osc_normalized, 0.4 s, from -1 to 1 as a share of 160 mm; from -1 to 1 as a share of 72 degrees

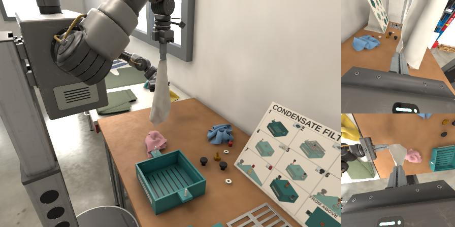R 456 11 1206, 1 5 -100, -7 -100 -5, 2. L 504 75 985, -17 -95 -26, -98 18 -1, 2. Base. Camera -50 -816 1454, 48 73 -48, 83 -55 0

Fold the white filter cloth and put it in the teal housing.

[0.034, -0.025, -0.064, 0.069, -0.026, 0.166, 0.91, 0.056, 0.201, 0.071, 0.145, -0.023, 0.003, 1.00, 0.000, 0.000, 0.000]
